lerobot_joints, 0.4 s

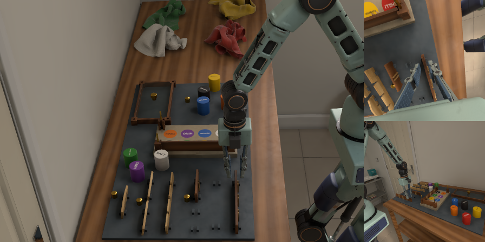R joints -5 24 0 125 1 31 -80, 414 35 72, 0 0 -100, -100 10 0, 26. Torso joints 388. Base. Camera 548 1333 1261, 1 -80 -60, -100 4 -7
{"j1.pos": -5.3, "j2.pos": 24.3, "j3.pos": -0.3, "j4.pos": 125.3, "j5.pos": 0.7, "j6.pos": 30.6, "j7.pos": -80.0, "grip.pos": 19, "t1.pos": 387.9, "forward.pos": 0.0, "left.pos": 0.0, "turn_left.pos": 0.0}

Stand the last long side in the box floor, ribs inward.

{"j1.pos": -5.0, "j2.pos": 26.9, "j3.pos": 0.1, "j4.pos": 126.2, "j5.pos": 0.9, "j6.pos": 26.3, "j7.pos": -80.1, "grip.pos": 19, "t1.pos": 387.9, "forward.pos": -0.1, "left.pos": 0.0, "turn_left.pos": 0.0}
